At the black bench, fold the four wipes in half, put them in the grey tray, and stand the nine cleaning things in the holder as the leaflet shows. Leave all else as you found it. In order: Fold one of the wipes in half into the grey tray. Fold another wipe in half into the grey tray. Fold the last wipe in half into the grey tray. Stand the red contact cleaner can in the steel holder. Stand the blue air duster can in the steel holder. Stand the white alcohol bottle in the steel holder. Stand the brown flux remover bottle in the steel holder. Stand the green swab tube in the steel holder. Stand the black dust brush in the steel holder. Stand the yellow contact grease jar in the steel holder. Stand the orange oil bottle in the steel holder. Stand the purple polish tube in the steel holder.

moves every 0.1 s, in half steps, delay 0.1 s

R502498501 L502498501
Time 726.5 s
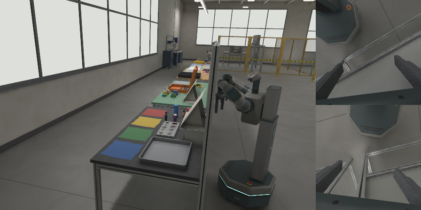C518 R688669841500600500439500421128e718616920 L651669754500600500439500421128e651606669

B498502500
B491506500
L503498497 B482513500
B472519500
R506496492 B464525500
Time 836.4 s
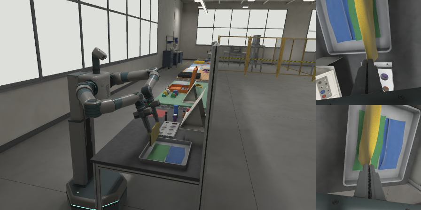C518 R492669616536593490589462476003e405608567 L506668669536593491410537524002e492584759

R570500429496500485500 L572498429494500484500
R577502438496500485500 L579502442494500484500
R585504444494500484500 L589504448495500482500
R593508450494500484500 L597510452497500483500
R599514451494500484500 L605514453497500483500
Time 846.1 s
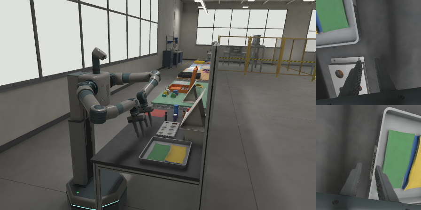C518 R473687640526596493593474476034e411619571 L487687693525596493407526525031e496593771

R458502650503500517500 L459504653505500518500
R463504654504500515500 L464504657505500518500e487498648
R469504660504500515500 L469504660504500515500e478498655
R473504659504500515503 L473504661504498515500e467498659
R480504660503500512500 L477506661505498513500e457504661
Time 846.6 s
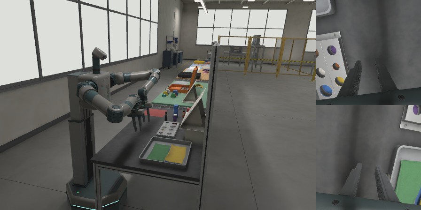C518 R466688670515599496596484475034e434624588 L481687722515599495405516525034e495592799

R485506658503500512500 L484506660505500513503e446506662
R490506656502500510500 L490508656504500511500e435506662
R495508651503500508500 L497508650504500511500
R500510649503498508500 L501510648503500508500
R503512647504500506500 L504512645503500508500
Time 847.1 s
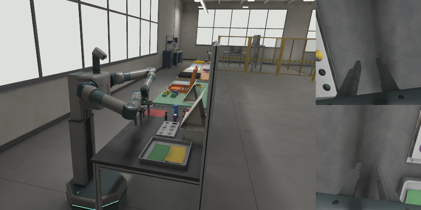C518 R464689701507600497596492475037e454628615 L479689753507600497404508525037e484593831

R506514646504500506500 L506516646504500506500e400520632
R509518645504500506500 L509520645504500506500e394520625
R511524646 L511524646504500506500e390522615
R513526645503500503500 L511526644e390524601
R513526636503500503500 L514526634503500503500e397530587
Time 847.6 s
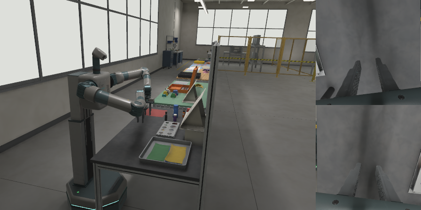C518 R467693730502600499597497475037e463632643 L481693782502600499403503526037e464597859

R515526621 L514526623503500503500e402540576
R517522602 L514522603e419536557
R516520584 L513520587e434528543
R514514566503500499500 L511514567
R509510548 L508510550
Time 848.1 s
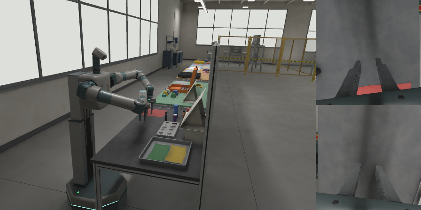C518 R470698752500600499597499474037e465635666 L484698804500600499403500526037e445603874

R505506528 L506504531
hold
R500500504
hold
hold
hold
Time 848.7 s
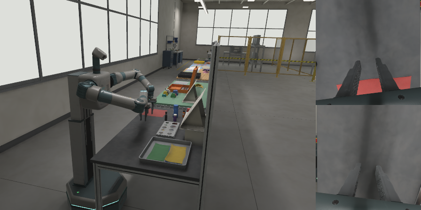C518 R471699757501600500597499474037e464636672 L485699810500600500403500526037e440605876

hold
R497498497 L497498497
L498498495
hold
L498498495
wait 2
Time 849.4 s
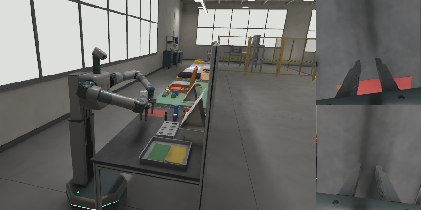C518 R471699757501600500597499474037e464636672 L485699809500600500403500526037e441605876

hold
L498498499
B500505500
B500513500
B501523500
B501533500
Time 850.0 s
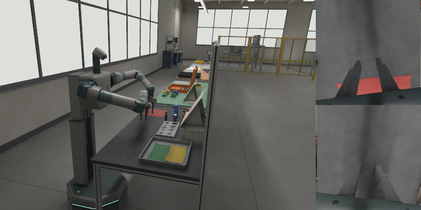C518 R472699759501600500597499474037e465636674 L486699812500600500403500526037e441605878

B501541500
B501548500
B501553501
R497498497 B501558501
B501560500
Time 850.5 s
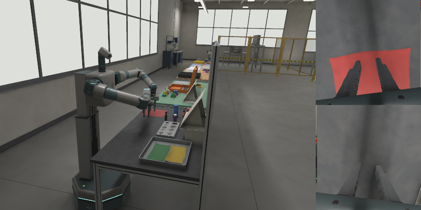C518 R478699783501600500597499475037e471636696 L492699836500600500403500526037e447605900

B501561500
B501561500
B501559500
B501554500
B501548501
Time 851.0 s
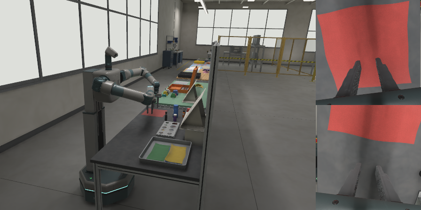C518 R486699814501600500597499474037e479636726 L500700867500600500403500526037e455605930

B501542501
B501534500
B501525500
B500516500
hold
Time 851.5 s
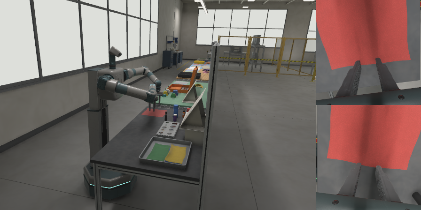C518 R491699832501600500597499475037e484636746 L505700885500600500403500525037e460604950

hold
hold
hold
hold
hold
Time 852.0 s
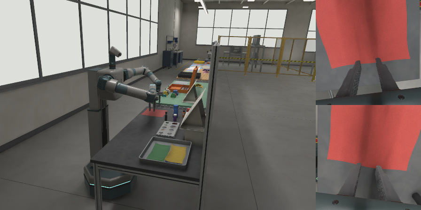C518 R491699832501600500597499475037e484636748 L505699885500600500403500526037e460604952

hold
hold
hold
hold
hold
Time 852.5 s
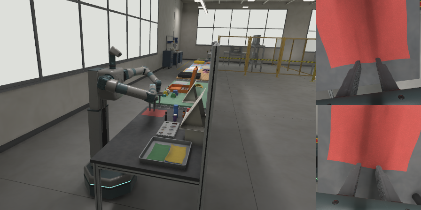C518 R491699832501600500597499475037e484636748 L505699885500600500403500526037e460605952

R498500499
R498506499 L498506499
R499516497 L498514499
R499528497 L499528497
R499540497 L499538497
R499546497 L499544497
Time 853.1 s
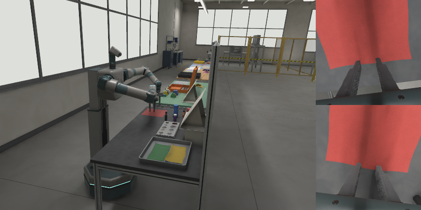C518 R491702832501600500597499475037e484637748 L505702885500600500403500526037e461605952

R499548497 L497546497
R501542498 L499540497
R501532498500500500500 L497534497
R499520497
L496510498
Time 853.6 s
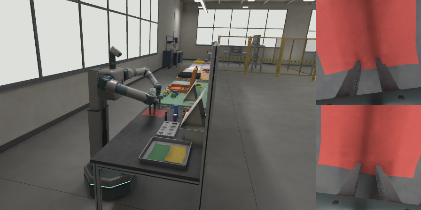C518 R491711832500600500597499475037e482641748 L505711885500600500403500526037e464607950

hold
hold
L498498499
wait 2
R498502499502500501500 L498500499
R498506499 L499504497502500501500
L499506497
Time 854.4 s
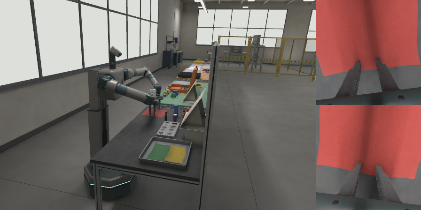C518 R491712832500600500597500475037e482642748 L505712885500600500403500525037e464608950

R498504499
hold
L498502499500500500497
R498502499500500500493 L498500499500500500492
hold
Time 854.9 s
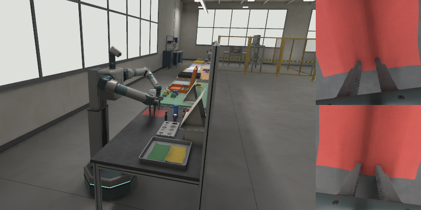C518 R491712832500600500597500475037e482642748 L505712885500600501403500525030e465608949

hold
hold
R496502498500500500497 L498500499500500500497
hold
hold
hold
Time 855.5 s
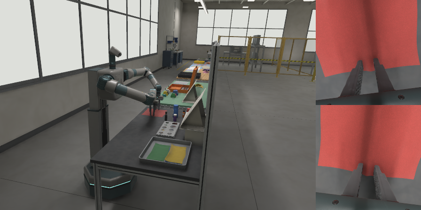C518 R491712832500600500597500475027e482642748 L505712885500600501403500526027e465608949

R496502498500500500495 L496502498500500500496
hold
hold
hold
R498502499500500500496 L497502501500500500495
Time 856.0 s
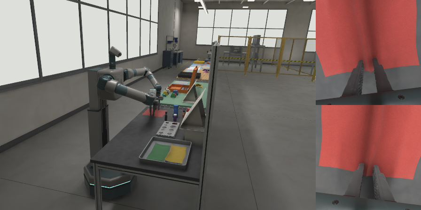C518 R491712832500600500597500475023e482642748 L505712885500600501403500525023e465608949

hold
hold
hold
R498504499500500500495 L498502499500500500496
hold
hold
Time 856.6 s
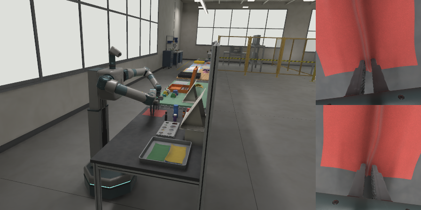C518 R491712832500600500597500475015e482642748 L505712885500600500403500526015e465608949

hold
R496504498502500501496 L498502499500500500496
hold
hold
hold
R496504498500502500496 L497502501500500500495
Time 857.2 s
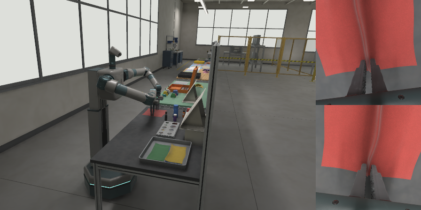C518 R491712832500600500597500475011e482643748 L505712885500600500403500526011e465608949

hold
R498504499500500500503 L497502501500500500505
hold
R499504497500500500495 L498502499500500500495
hold
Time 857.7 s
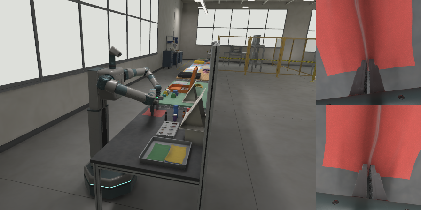C518 R491712832500600500597500474006e482643748 L505712885500600500403500526006e465608949

hold
R499504497
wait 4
R499496497 L498494499499502502500
R499486497 L498484499
R499472497 L498470499
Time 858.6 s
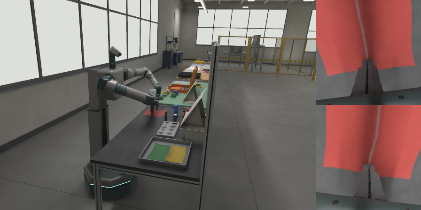C518 R491712832500600500597500474002e482643748 L505712885500600500403500526002e465608949

R496456498 L496454498
R496440498 L496438498
R496430498 L498428499
R499422497 L498424499e483480508
R499420497497500501500 L500420500e486480507
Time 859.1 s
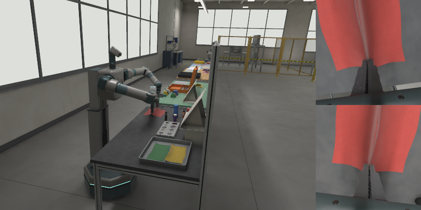C518 R491703832500600501597500474002e483638747 L505702885500600500404500526002e462606951

R500420496 L499420497e486478507
R500420496498500499500 L500420496501500498500
R502420492499500497500 L502420492
R501418489e515428496 L502420490500500496500
R503420484498500495500e514422493 L502420486
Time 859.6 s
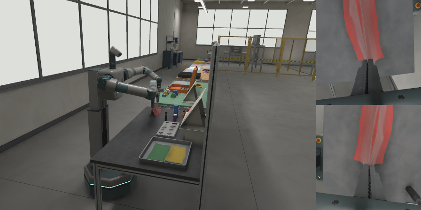C518 R492687832501600500597499474002e486629747 L506687884500600500404500526002e459602953

R504422482e512424492 L503420484500500496500
R503430484498500495500 L503428484500500496500
R503438484e506442492 L503438484500500496500
R502450486e504444495 L501450487500500496500
R501462489499500497500e503446493 L502462490
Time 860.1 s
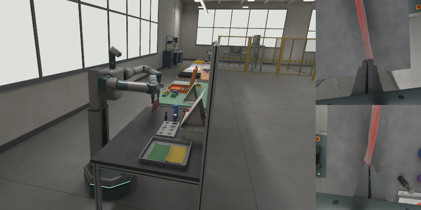C518 R493673829504600499596496474002e488615745 L507673881503600499404504526002e458599953

R499476493e502464496 L501476494499500497500
Re501480498
hold
hold
hold
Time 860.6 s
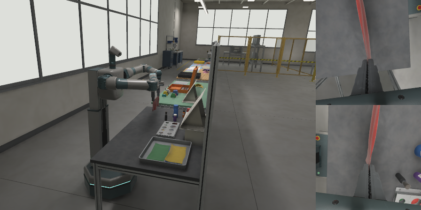C518 R493670828505600499596495474002e489608744 L507670880505600499404505526002e458597952

hold
hold
hold
hold
hold
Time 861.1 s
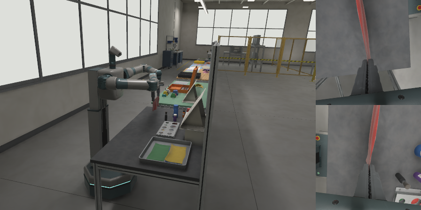C518 R493670828505600499596495474002e489608744 L507670880505600499404505526002e458598952

hold
hold
hold
hold
hold
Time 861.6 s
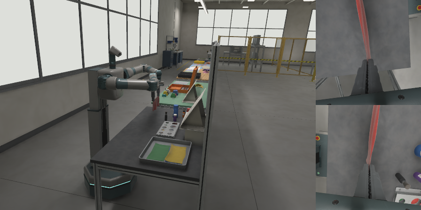C518 R493670828505600499596495474002e489608744 L507670880505600499404505526002e458598953

hold
hold
hold
hold
hold
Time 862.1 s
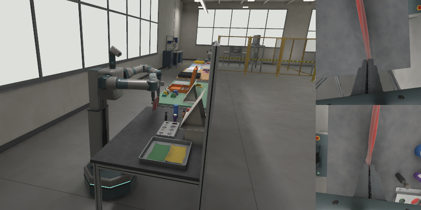C518 R493670828505600499596495474002e489608744 L507670880505600499404505526002e458598953

hold
hold
B500498500
B500490500
B500478500
B499466500
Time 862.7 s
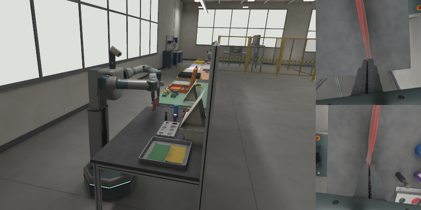C518 R493670826504600498596495474002e488608743 L507670879504600498404505526002e458598951

B499455500
B499446500
B499439501
B499435501
L497498501 B499433501
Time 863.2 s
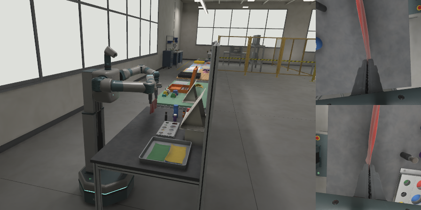C518 R486670799505600499596495474002e482608719 L500669852505600499404505526002e452597927

B498434500
B498436500
B499441500
B500449500
B499459500
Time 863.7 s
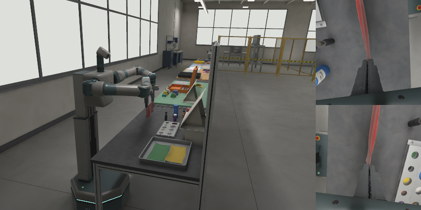C518 R478669767505600499597495474002e474608687 L491669820505600499404505526002e443598895

B499469500
B500481500
hold
hold
R499500502
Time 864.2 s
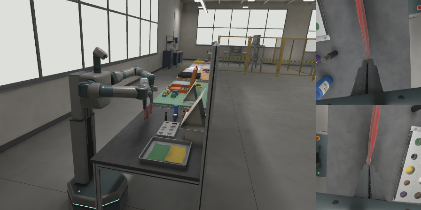C518 R475669756505600499597495474002e471608673 L489669809505600499404505526002e439598881

hold
hold
hold
hold
hold
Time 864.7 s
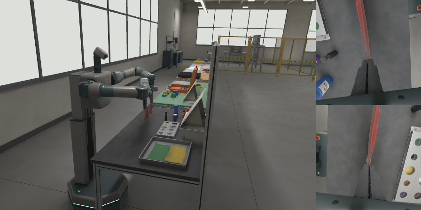C518 R475670757505600499597495474002e471608673 L489669809505600499404505526002e440597881

hold
hold
hold
hold
hold
